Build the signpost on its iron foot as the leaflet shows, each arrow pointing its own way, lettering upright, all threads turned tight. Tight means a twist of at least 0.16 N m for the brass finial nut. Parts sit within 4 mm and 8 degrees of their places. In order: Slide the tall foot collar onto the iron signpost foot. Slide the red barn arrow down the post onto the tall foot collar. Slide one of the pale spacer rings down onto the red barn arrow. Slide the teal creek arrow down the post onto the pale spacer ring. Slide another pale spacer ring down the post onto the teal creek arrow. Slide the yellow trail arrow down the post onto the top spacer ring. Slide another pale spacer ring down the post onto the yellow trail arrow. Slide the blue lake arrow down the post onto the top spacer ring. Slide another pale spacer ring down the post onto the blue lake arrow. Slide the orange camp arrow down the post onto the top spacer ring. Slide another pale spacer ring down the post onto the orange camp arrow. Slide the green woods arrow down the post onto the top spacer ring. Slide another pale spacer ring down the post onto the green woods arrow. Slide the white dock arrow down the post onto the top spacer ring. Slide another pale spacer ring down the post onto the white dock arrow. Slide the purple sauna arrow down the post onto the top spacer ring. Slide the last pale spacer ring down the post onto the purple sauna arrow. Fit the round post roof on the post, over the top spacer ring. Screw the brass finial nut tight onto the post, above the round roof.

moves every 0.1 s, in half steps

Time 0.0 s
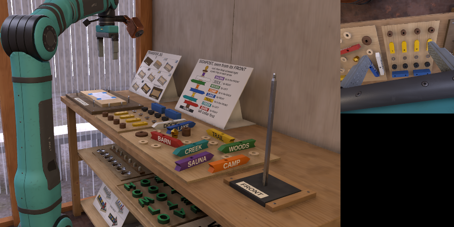C515 R435542623500600500438500579110

R500498497
R519508489501498498500
R549526480504496495500
R581540472513488487500
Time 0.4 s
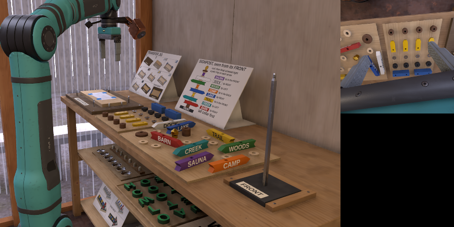C515 R440545621501600501437500578110

R596548472527476473500
R598546472530472468500
R588542474527476471500
R567532479517484480500
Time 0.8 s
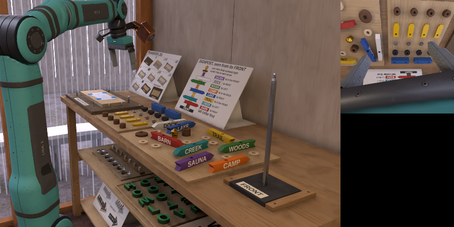C515 R455552617515598516427500568110

R541520487
hold
hold
hold
hold
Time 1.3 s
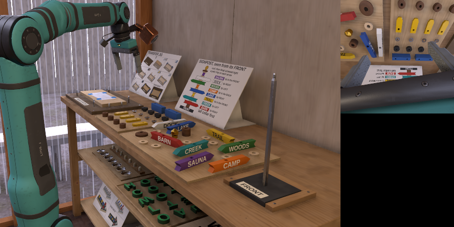C515 R458554616518597519425500567110

hold
hold
R498496496
hold
hold
R499496497
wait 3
E510490
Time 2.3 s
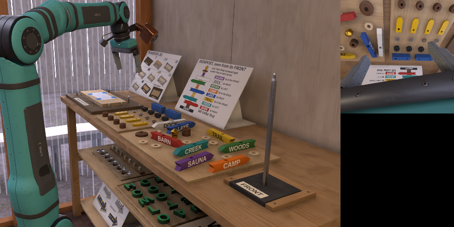C515 R458554616518597519425500567110

E533466
E560436
E578417
E574421
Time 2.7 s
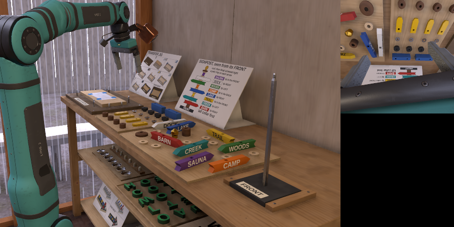C515 R458554616518597519425500567110

E551446
hold
hold
hold
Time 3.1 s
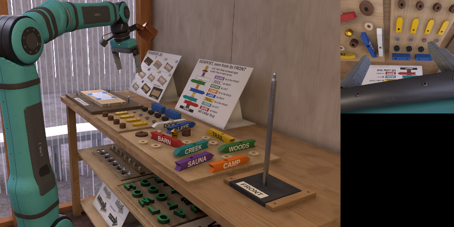C515 R458554616518597519425500567110

hold
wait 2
E498502
E481518
E452547
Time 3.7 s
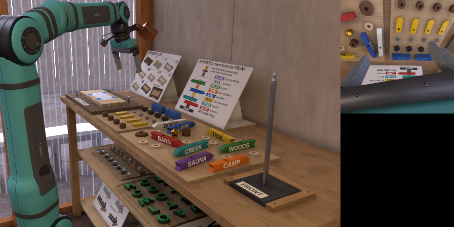C515 R458554616518597519425500567110

E416582
E384613
E363634
E356641
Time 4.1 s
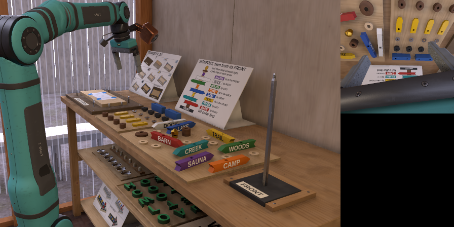C515 R458554616518597519425500567110

E365633
E388611
E423576
hold
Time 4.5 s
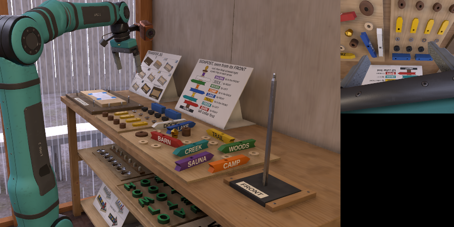C515 R458554616518597519425500567110

hold
hold
hold
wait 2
R502500496
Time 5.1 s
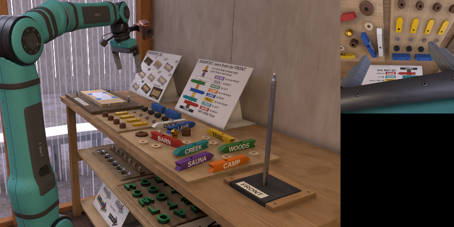C515 R458554616518597519425500567110

R521518489
R546540480502502502500
R575564471506510497500
R593578465509522493500
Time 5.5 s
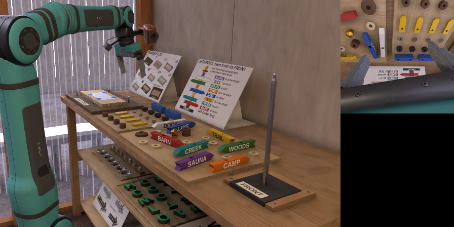C515 R464559614517597520426499568110

R598578461514536484500
R599574461517548479476
R595570462518556475500
R595568462517560472460
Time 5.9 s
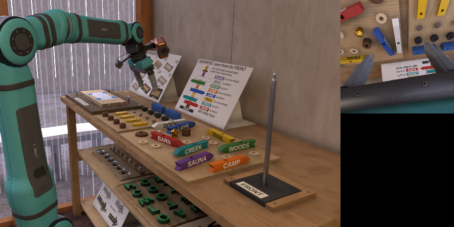C515 R479571609528593522441499580097

R595570461513560470473
R595570461511560467500
R592570461508560468500
R589572463507560467500
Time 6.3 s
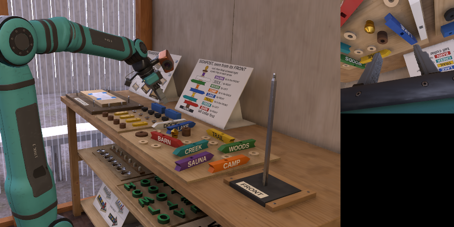C515 R496584602552584514475500597060

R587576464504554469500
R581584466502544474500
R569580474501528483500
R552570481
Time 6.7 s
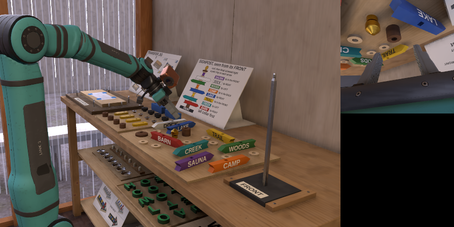C515 R510598597566576500501499600060

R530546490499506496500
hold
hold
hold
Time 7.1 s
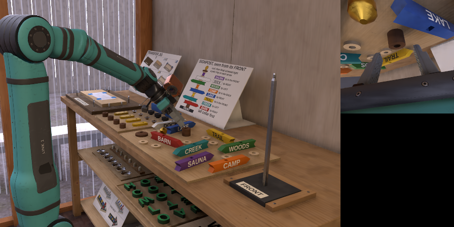C515 R514604596567574498504500600060

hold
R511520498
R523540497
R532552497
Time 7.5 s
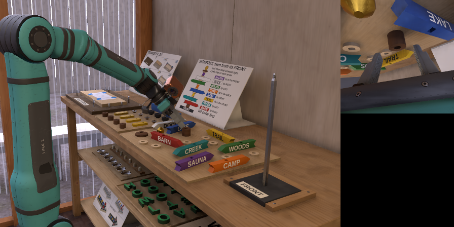C515 R515606595567574498504500600060

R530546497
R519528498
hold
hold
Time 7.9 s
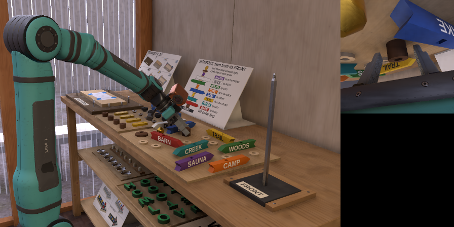C515 R520613595567574498504500600060

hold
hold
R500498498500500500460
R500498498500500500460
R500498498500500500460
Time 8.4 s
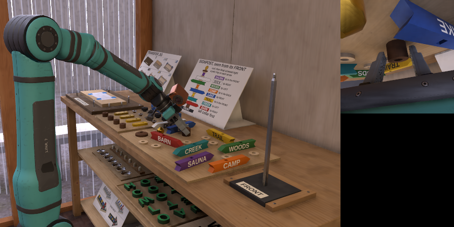C515 R520613595567574498504500600045

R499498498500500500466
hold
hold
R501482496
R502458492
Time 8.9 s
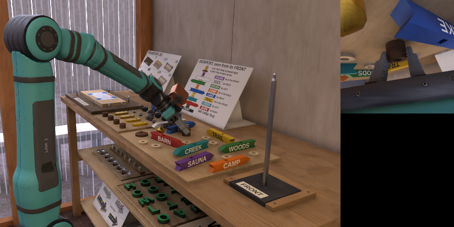C515 R520613595567574497504500600032

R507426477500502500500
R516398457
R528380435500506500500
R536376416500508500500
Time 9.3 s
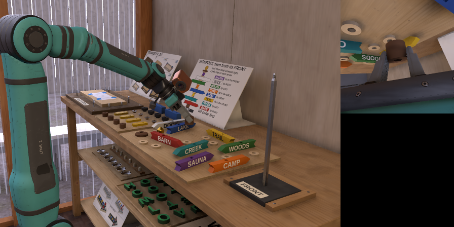C515 R523596588566575496506500600032

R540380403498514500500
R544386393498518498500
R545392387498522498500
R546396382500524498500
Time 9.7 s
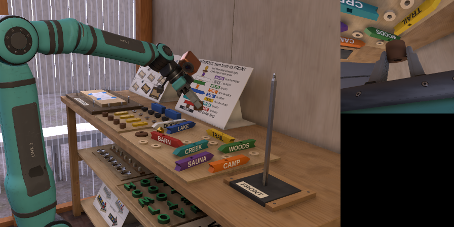C515 R530578571566575490515500599032

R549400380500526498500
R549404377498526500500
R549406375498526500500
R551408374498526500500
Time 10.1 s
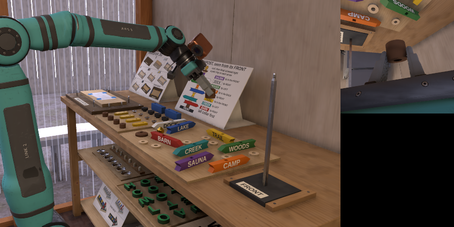C515 R538562551563575481529500596032

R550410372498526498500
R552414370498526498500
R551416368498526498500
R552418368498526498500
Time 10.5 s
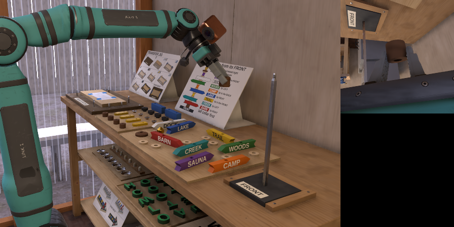C515 R546550533561575473540500592032

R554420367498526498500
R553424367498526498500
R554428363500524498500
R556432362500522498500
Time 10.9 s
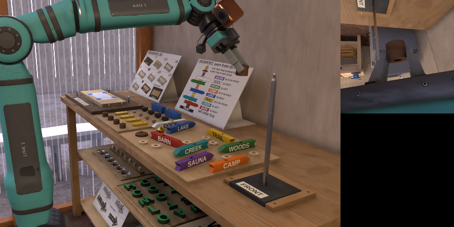C515 R556536508556575464554500584032

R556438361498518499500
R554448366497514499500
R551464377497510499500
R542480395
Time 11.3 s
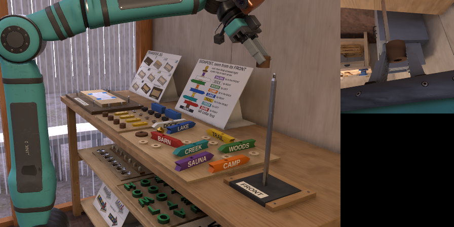C515 R565528487553575460560500580032

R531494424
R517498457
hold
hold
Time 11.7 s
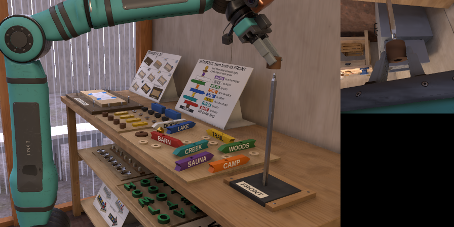C515 R568528479553574459561500580032

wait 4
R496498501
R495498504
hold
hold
